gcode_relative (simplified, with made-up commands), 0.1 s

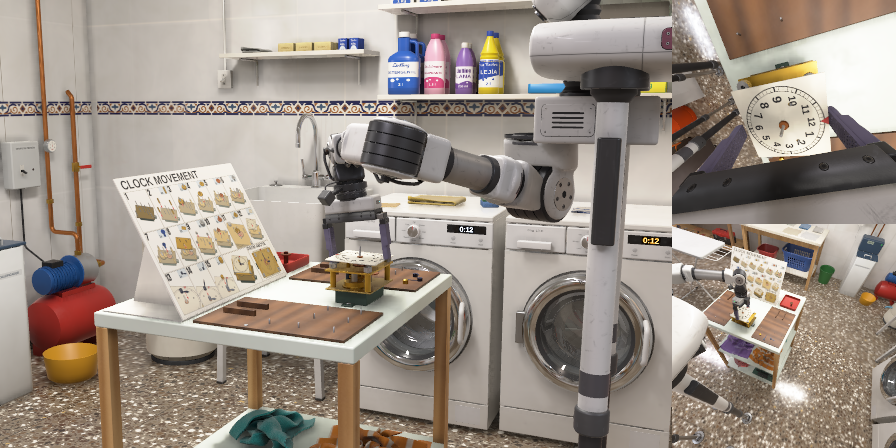R 599 -8 88, -14 0 -99, 99 -3 -14, 110. Base. Camera 53 1456 403, 37 -91 -16, -93 -38 0

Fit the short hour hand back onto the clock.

G91 G1 X1.3 Y-0.1 Z1.8 A0.3 B0.5 C0.0 S110.0
